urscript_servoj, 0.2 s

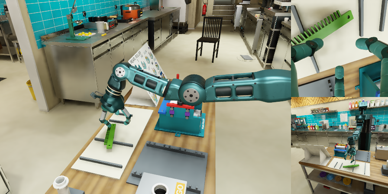R joints -23 70 37 16 -81 122, 681 243 93, 17 -25 -95, -23 -95 21, 65, tips 0 -41 153, 35 20 152, -35 20 152. Torso joints 573. Base. Camera 69 715 603, 60 -65 -47, -74 -67 -3
servoj([-0.4023, 1.2258, 0.6418, 0.2870, -1.4206, 2.1348])
rq_move(143)
set_thumb([0.000, -0.041, 0.153])
set_index([0.035, 0.020, 0.152])
set_middle([-0.035, 0.020, 0.152])
set_torso([0.573])
set_base([0.000, 0.000, 0.0000])

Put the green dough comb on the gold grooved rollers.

servoj([-0.3645, 1.1883, 0.7114, 0.3523, -1.3162, 2.4248])
set_index([0.036, 0.020, 0.152])
set_base([0.000, 0.000, 0.0001])
